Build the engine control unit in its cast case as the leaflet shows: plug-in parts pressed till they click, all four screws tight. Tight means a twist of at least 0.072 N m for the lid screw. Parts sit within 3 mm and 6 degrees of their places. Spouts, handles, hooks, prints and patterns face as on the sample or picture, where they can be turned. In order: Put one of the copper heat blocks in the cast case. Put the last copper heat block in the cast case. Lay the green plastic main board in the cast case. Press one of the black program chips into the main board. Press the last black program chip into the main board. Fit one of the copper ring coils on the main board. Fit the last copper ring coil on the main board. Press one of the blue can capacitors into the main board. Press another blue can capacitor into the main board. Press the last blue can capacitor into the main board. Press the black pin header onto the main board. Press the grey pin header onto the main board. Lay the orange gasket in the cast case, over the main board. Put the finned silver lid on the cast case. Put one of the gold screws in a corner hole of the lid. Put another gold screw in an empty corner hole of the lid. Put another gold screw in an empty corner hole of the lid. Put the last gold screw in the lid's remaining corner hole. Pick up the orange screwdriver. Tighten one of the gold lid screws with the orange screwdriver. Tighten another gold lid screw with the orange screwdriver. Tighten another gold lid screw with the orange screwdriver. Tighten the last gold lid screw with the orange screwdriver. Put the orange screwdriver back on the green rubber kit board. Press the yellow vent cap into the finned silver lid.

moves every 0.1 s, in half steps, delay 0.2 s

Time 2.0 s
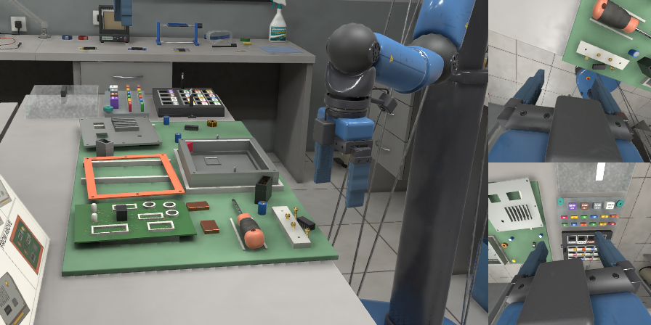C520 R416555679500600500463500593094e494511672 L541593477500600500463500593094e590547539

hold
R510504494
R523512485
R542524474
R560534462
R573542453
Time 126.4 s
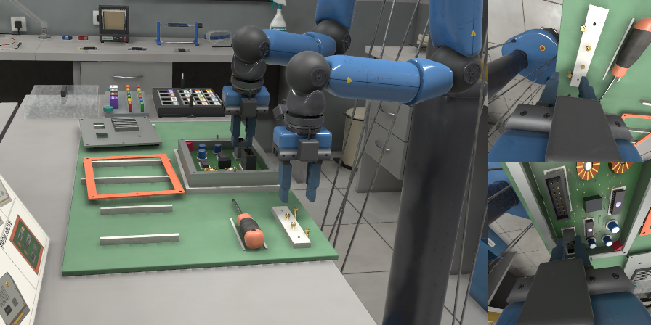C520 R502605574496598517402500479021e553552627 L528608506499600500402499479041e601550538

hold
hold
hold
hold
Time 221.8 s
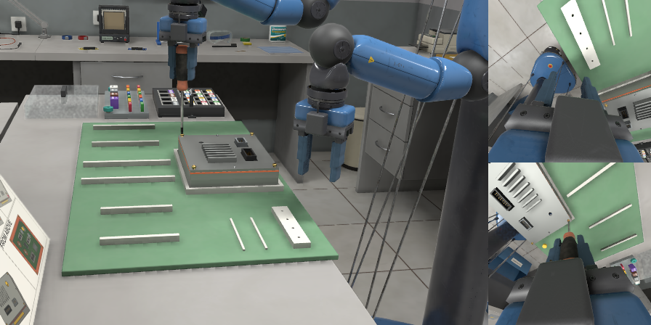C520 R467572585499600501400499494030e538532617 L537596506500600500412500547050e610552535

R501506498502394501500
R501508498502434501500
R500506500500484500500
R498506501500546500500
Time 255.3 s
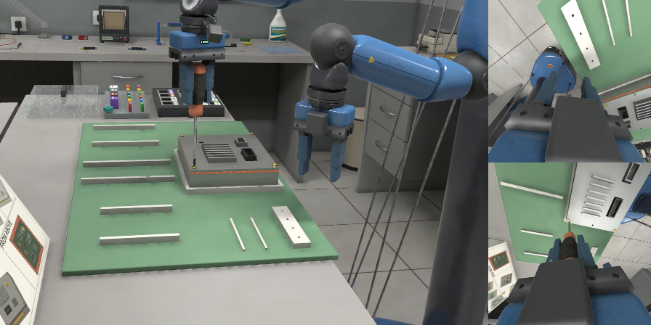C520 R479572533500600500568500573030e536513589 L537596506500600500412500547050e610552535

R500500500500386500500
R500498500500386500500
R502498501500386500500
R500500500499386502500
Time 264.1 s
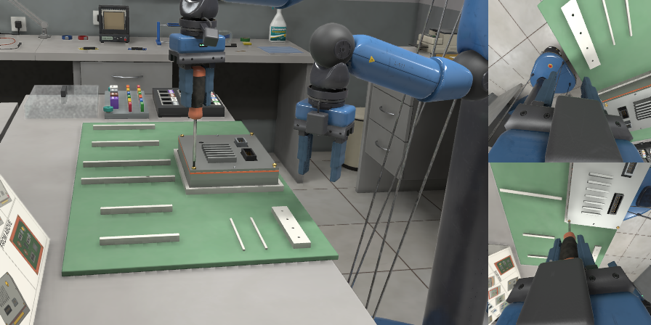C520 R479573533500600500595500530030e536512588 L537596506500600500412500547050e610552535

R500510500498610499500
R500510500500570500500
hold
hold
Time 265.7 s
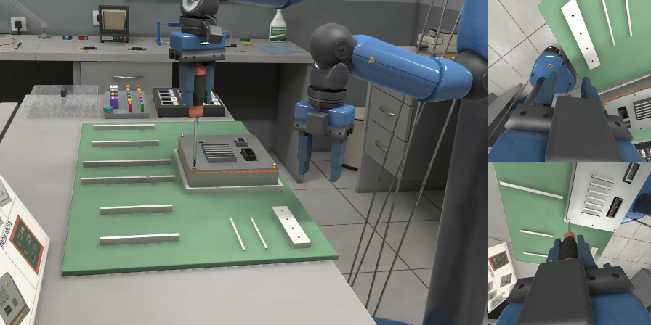C520 R479572533500600500568500573030e536513589 L537596506500600500412500547050e610552535

R500498500500386500500
R500498500500386500500
R500500500499386502500
R500500500499386502500
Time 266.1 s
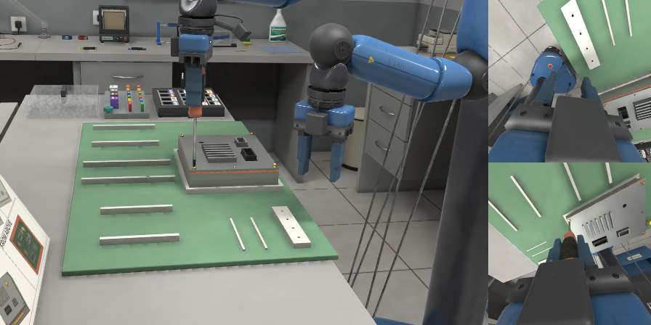C520 R478572533500600500488500599030e536512589 L537596506500600500412500547050e610552535

R500500500502386501500
R500498500502386501500
R502498499500384500500
R502500499500384500500
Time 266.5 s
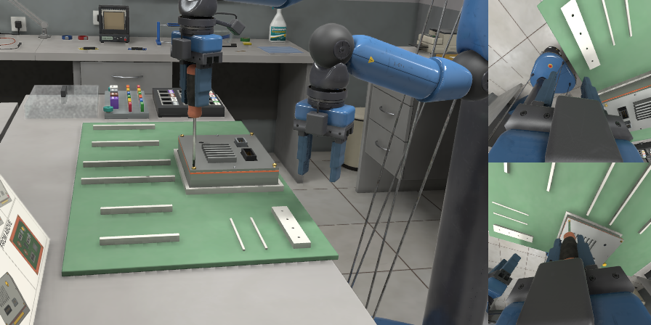C520 R478572533500600500416500555030e536512588 L537596506500600500412500547050e610552535

R500502500500386500500
R500504500500386500500
R502506501499386502500
R502506501499384502500
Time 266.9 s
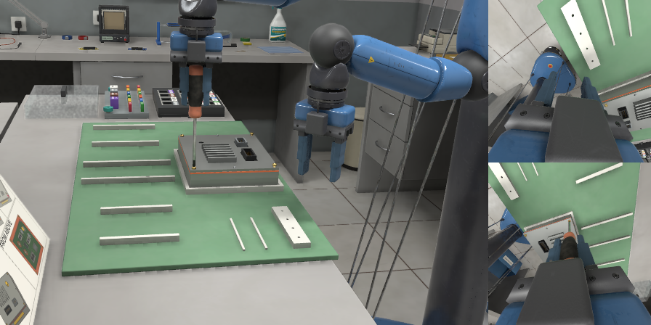C520 R478573532500600500404500471030e535512588 L537596506500600500412500547050e610552535

R500508500500392500500
R500510500500434500500
R500510500500486500500
R500510500498542499500
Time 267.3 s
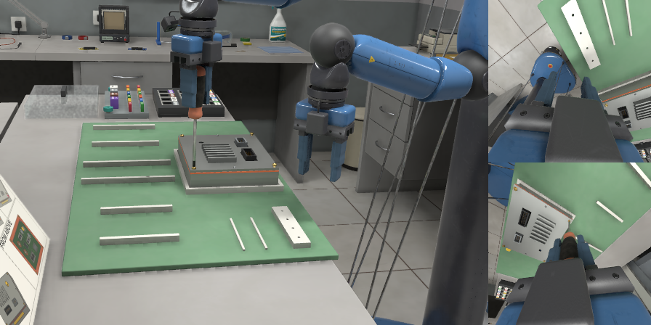C520 R479573532500600500455500411030e536512588 L537596506500600500412500547050e610552535

R500512500498586499500
R500512500498606499500
R500512500500610500500
R500512500500610500500
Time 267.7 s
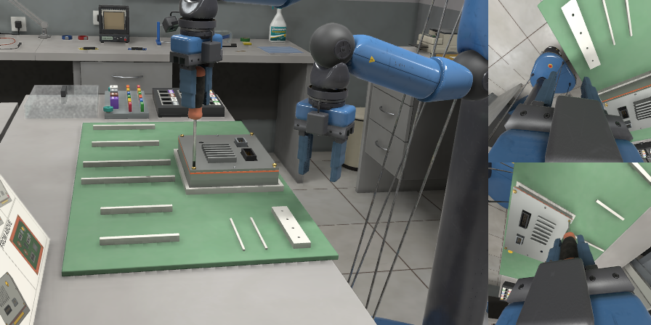C520 R479573533500600500418500443030e536512588 L537596506500600500412500547050e610552535

R500512500498610499500
R499512502498610499500
R499512502498610499500
R499512502498612499500
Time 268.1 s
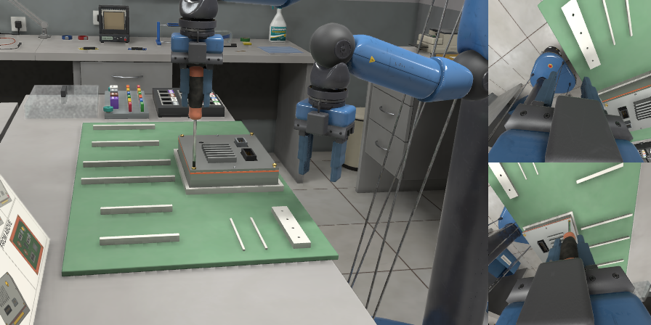C520 R479573533500600500401500511030e536512588 L537596506500600500412500547050e610552535

R500512500500610500500
R500512500500610500500
R500512500500612500500
R501512502498610499500
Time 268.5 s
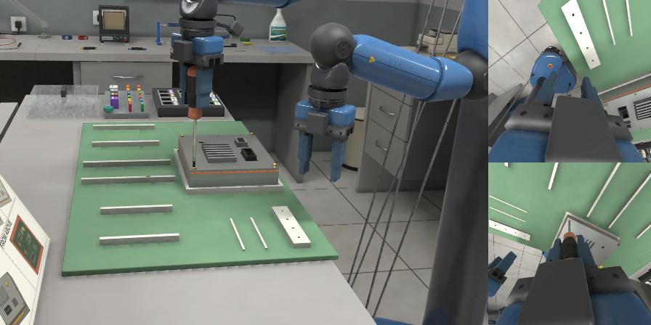C520 R478573533500600500440500580030e536512588 L537596506500600500412500547050e610552535

R501512502498610499500
R502512501498612499500
R502512501498612499500
R502512501498612499500
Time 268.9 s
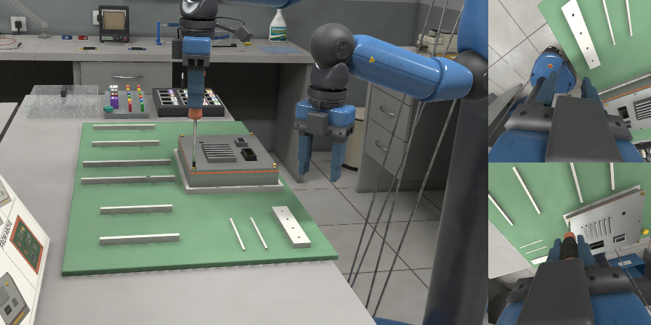C520 R479573533499600500517500599030e536512588 L537596506500600500412500547050e610552535

R500512500499614498500
R500512500499614498500
R500512500499606498500
R502512501500570500500
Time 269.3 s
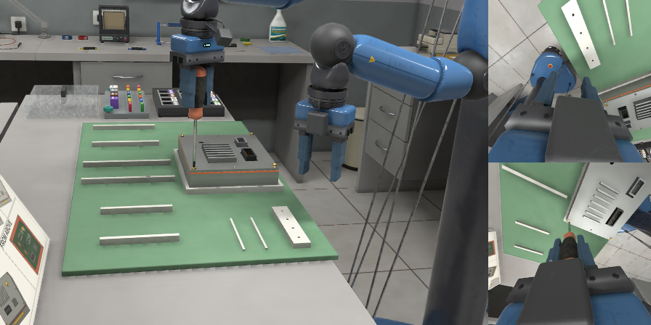C520 R479573533499600500583501555030e536512588 L537596506500600500412500547050e610552535

hold
hold
hold
R500510500499502498500
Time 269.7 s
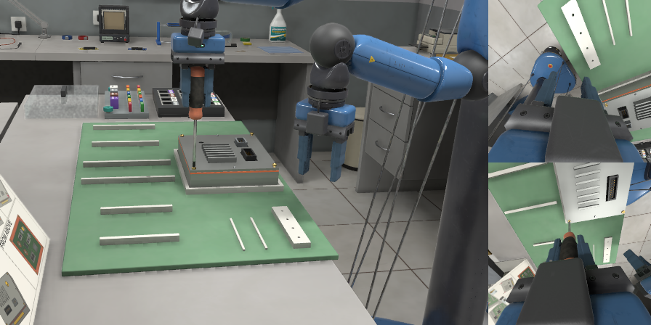C520 R479573533499600500598501521030e536512588 L537596506500600500412500547050e610552535

R500506500499496498500
R500502500498494499500
R502494499500496500500
R502482499
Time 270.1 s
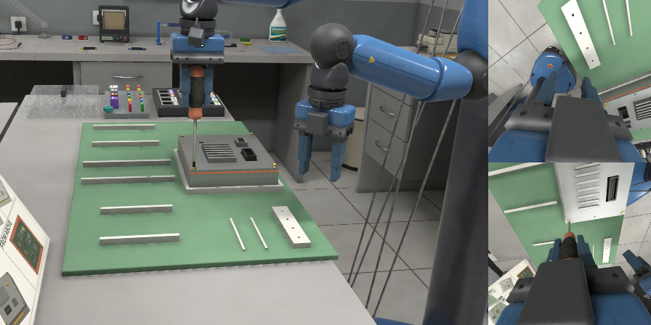C520 R479573533500600500597500524030e536513589 L537596506500600500412500547050e610552535

R502472501
R501478502
hold
hold
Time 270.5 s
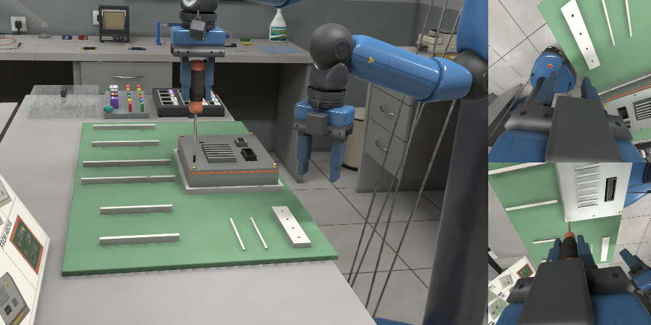C520 R479569533500600500597500525030e536513589 L537596506500600500412500547050e610552535

hold
B499500500
R500498500500498500500 B492500500
B478500500
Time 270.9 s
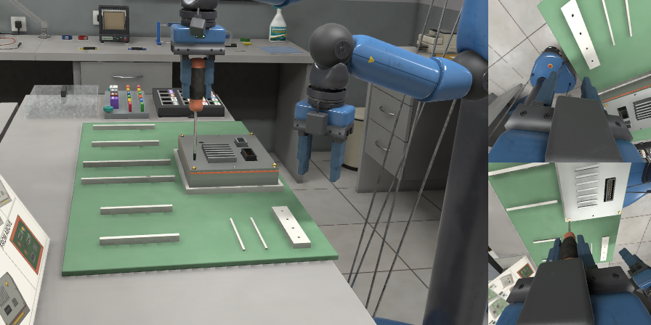C520 R479569533500600500597500525030e536513589 L537596506500600500412500547050e610552535

R506496502 B463500500
B451499500
B445499500
B444500500
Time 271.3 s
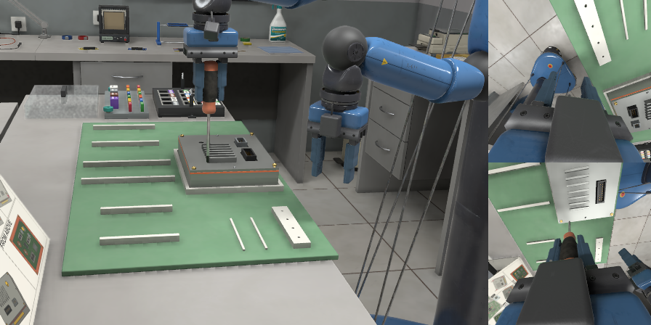C520 R491570535500600500597499525030e550513592 L549597508501600500412500547050e624552538

B449500499
B458500499
B472500500
B487500500
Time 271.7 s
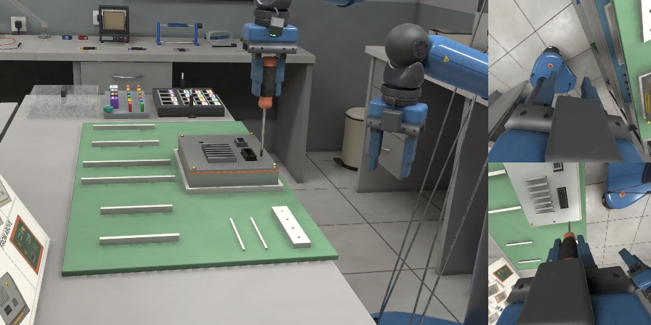C520 R517568541499600500597501525030e573513597 L575596514499600500412499548050e646552543

hold
hold
hold
hold
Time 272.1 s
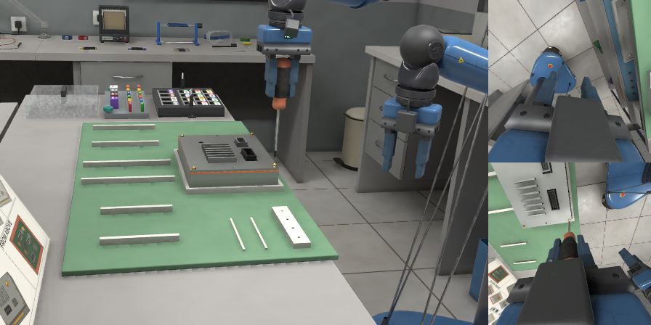C520 R517569542500600500597500525030e576513597 L576597514500600500412500548050e649552544

hold
R508494502500478500500 B500500500
R502496501500452500500
R496500501500428500500
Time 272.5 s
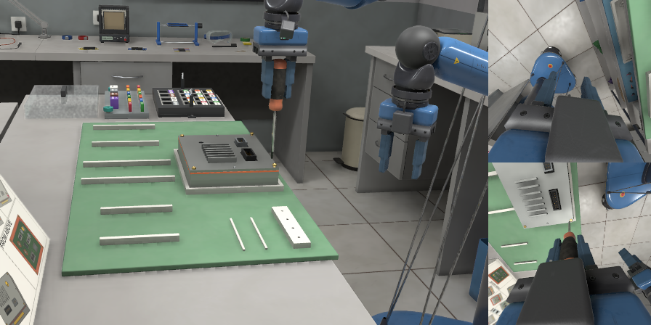C520 R518569542500600500595500532030e575513597 L576596515500600500412500548050e649552543

R494504500500408500500
R498502501500396500500
R499498502500390500500
R502496501500390500500
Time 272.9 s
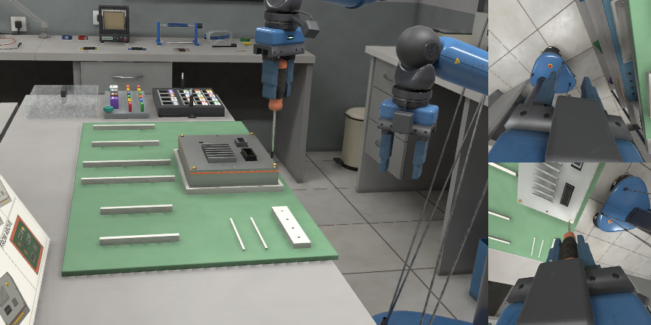C520 R517569542500600500555500583030e575513598 L576597514500600500412500548050e649552543

R502496501500390500500
R499498502502388501500
R498500501502388501500
R498500501500388500500
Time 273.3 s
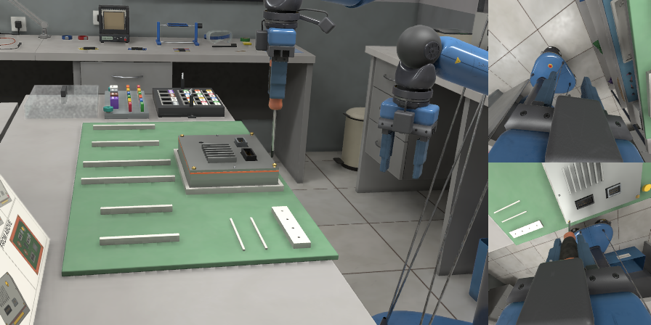C520 R517569542500600500475500597030e575512597 L576596514500600500412500548050e649552543

R499498502500390500500
R499498502500390500500
R500498500500388500500
R500498500500388500500
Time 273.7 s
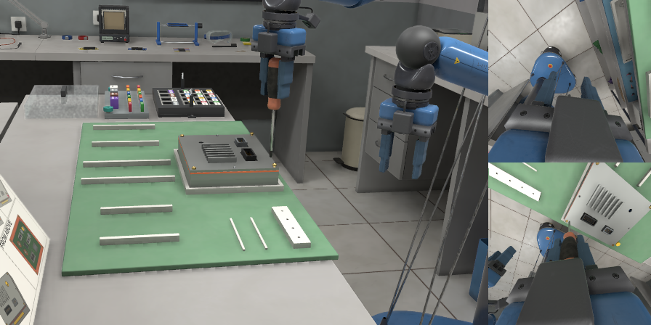C520 R517569542500600500411500545030e575512598 L576596514500600500412500548050e649552543

R499498502500390500500
R498498501500390500500
R498498501500388500500
R499498502500388500500
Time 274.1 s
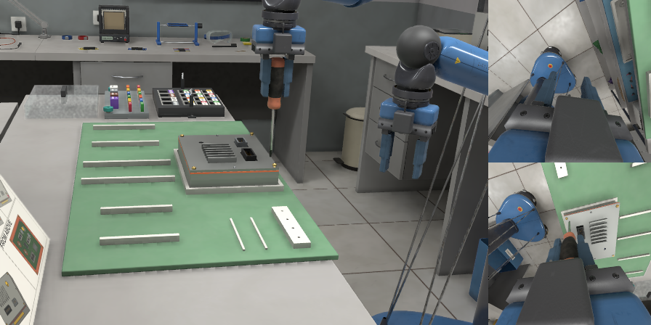C520 R517569542500600500407500463030e574512598 L576596514500600500412500548050e649552543

R499498502500390500500
R499498502499390502500
R498498499499390502500
R500498500500392500500
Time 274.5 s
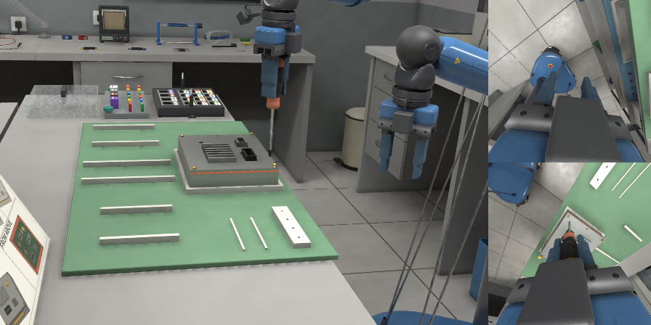C520 R516569543500600500466500406030e574512598 L576596514500600500412500548050e649552543

R499498502500398500500
R499498502500418500500
R499500502500440500500
R500500500500468500500
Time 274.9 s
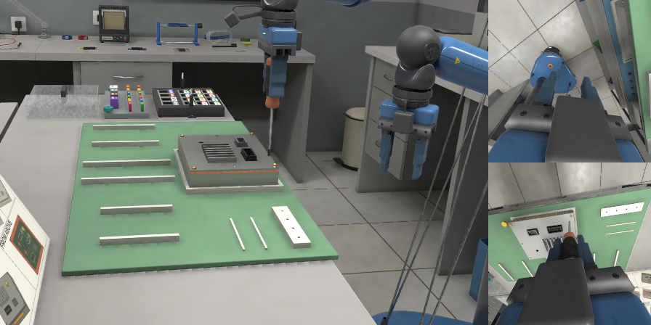C520 R516568543500600500543500410030e574512598 L576596514500600500412500548050e649552543

R500498500500490500500
hold
R500498500
hold
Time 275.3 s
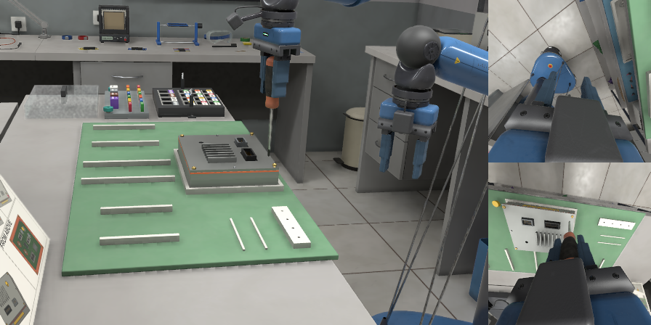C520 R516568543500600500551500414030e574512598 L576596514500600500412500548050e649552543

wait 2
R507502498
R514506495
R519510493
R516508494
R509504496
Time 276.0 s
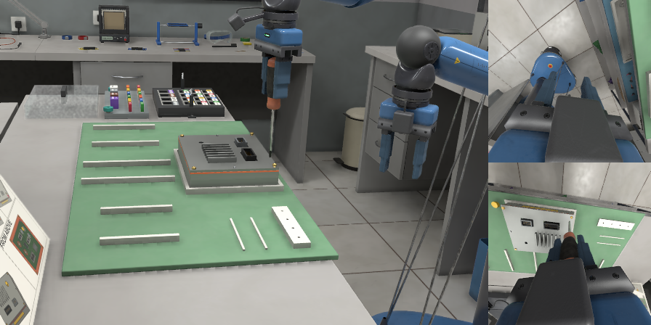C520 R518570542500600500551500414030e575513598 L576596514500600500412500548050e649552543

hold
R500504500
R500508500
R500510500
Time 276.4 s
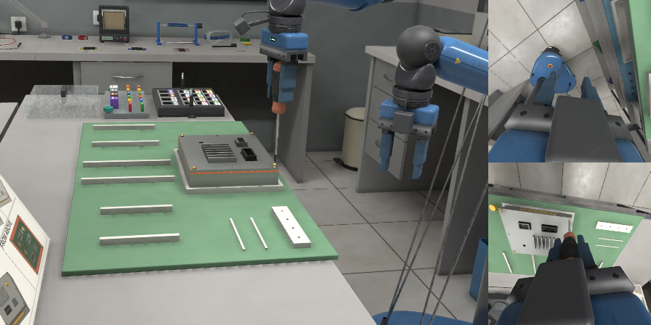C520 R519571541500600500551500414030e576514598 L576596514500600500412500548050e649552543

R500510500500506500500
R502506501500544500500
R502506501500586500500
R500506500501606498500
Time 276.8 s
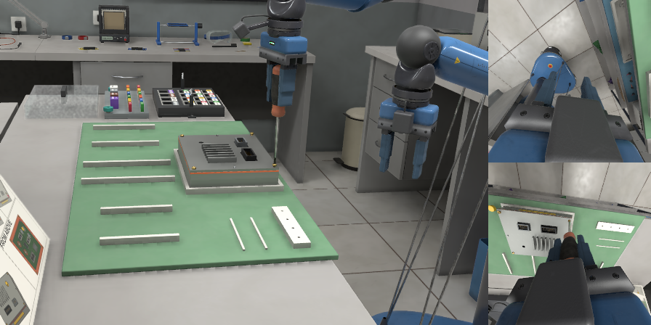C520 R519572541500600500545500411030e576514598 L576596515500600500412500548050e649552543

R500506500501610498500
R500506500500610500500
R500506500500610500500
R500506500500610500500
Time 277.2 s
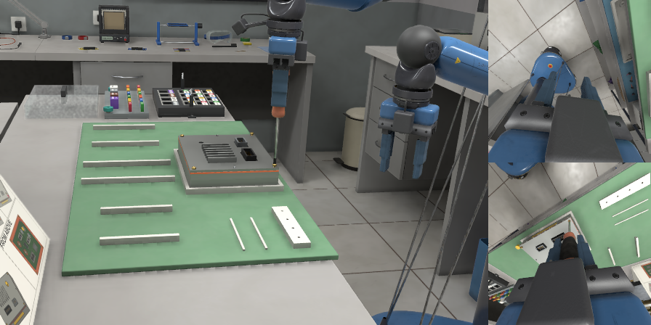C520 R519573541500600500469500405030e576513597 L576596515500600500412500548050e649552543

R500506500500608500500
R500506500500608500500
R500506500498610499500
R500506500498610499500
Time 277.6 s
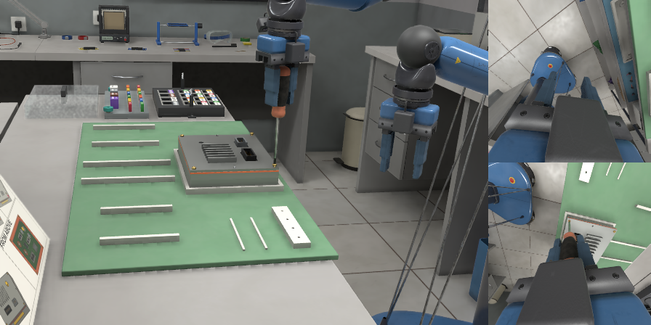C520 R519573541500600501405500468030e576513597 L576596515500600500412500548050e649552543

R498506499498610499500
R498506499500610500500
R500506500500610500500
R499506502498610499500
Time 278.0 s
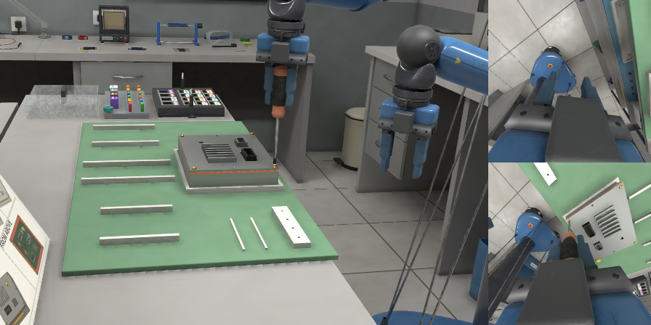C520 R519573541500600500408500539030e576512597 L576596515500600500412500548050e649552543

R499506502498610499500
R499506502500610500500
R500506500500610500500
R500506500500610500500
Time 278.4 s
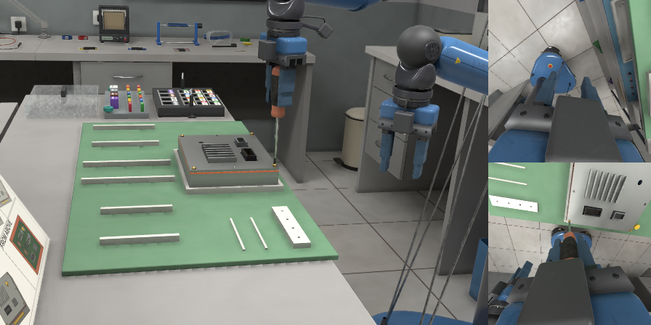C520 R519573541500600500467500594030e576513597 L576596515500600500412500548050e649552543

R500506500500608500500
R499506502500608500500
R501506502500610500500
R501506502500610500500
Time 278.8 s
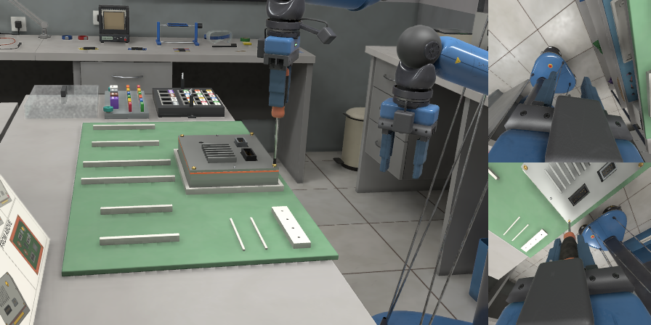C520 R519573541500600500546500589030e576513597 L576596515500600500412500548050e649552543

R502506501500610500500
R502506501500610500500
R502506501500608500500
R500506500500608500500
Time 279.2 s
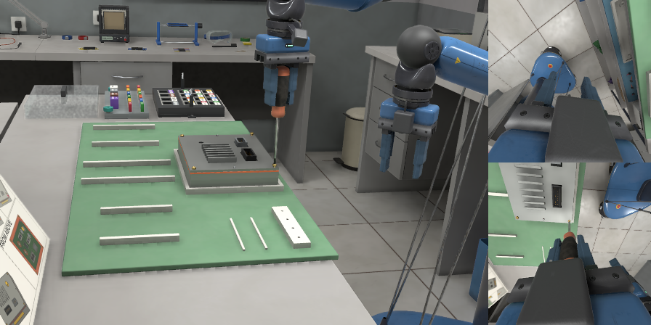C520 R519573541500600500599500515030e576513597 L576596515500600500412500548050e649552543

R500506500500602500500
R500506500500564500500
R500506500500524500500
hold
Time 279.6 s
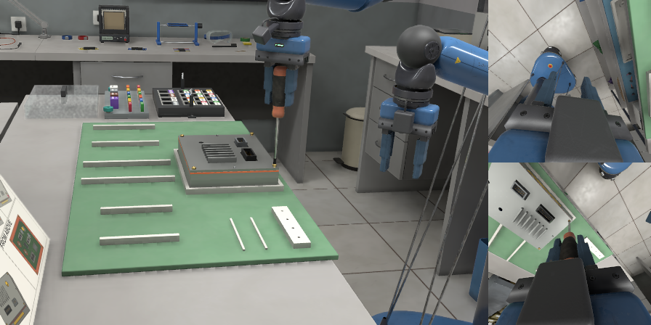C520 R519573541500600500587500450030e576513597 L576596515500600500412500548050e649552543

hold
R502498501500496500500
R502492501500486500500
R500490500500448500500
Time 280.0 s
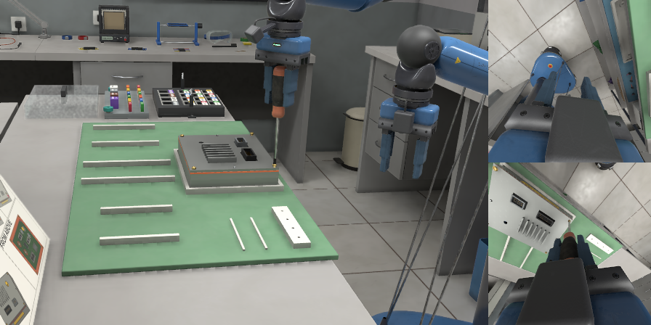C520 R519573541500600500586500448030e576514598 L576596515500600500412500548050e649552543

R500494500500408500500
R499496502500388500500
R499498502500384500500
R500498500500386500500
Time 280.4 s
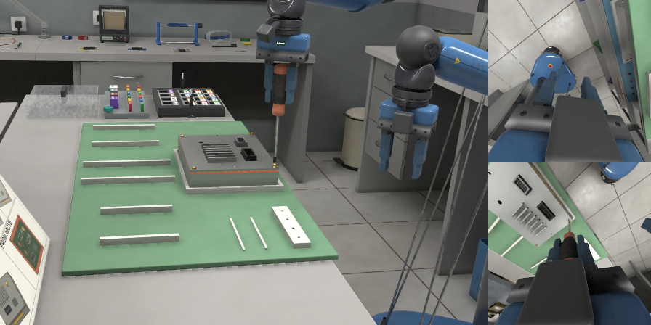C520 R519572541500600500600500495030e576514598 L576596514500600500412500548050e649552543

R500500500500386500500
R500500500500386500500
R500500500500386500500
R500498500500384500500
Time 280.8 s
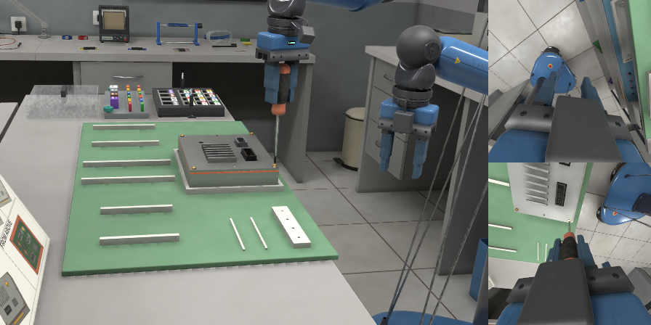C520 R519572541500600500568500573030e576514598 L576596514500600500412500548050e649552543

R500498500500384500500
R500498500500386500500
R500498500500386500500
R500498500500384500500
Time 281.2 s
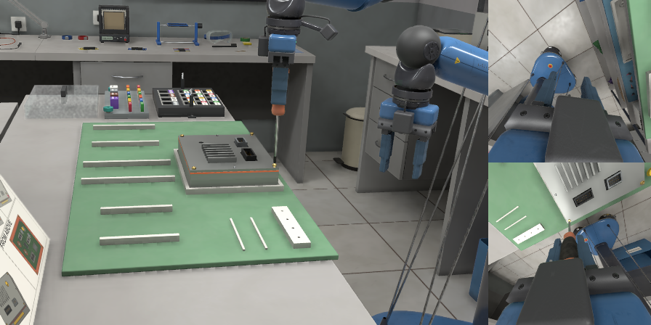C520 R519572541500600500477500597030e576513598 L576596514500600500412500548050e649552543

R500500500500386500500
R500500500500386500500
R501498498499386502500
R502498499499384502500
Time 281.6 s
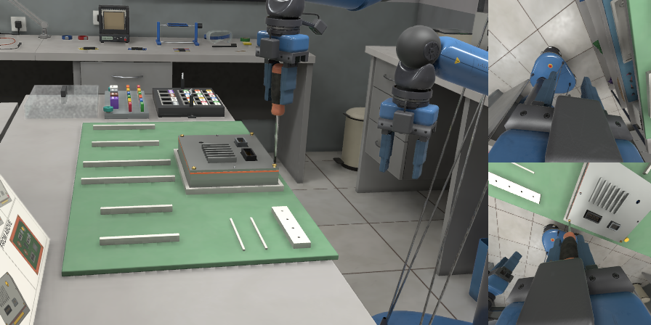C520 R519572541501600500416501554030e576513597 L576596514500600500412500548050e649552543

R502502501500384500500
R502504501500386500500
R500504500500386500500
R500506500500384500500
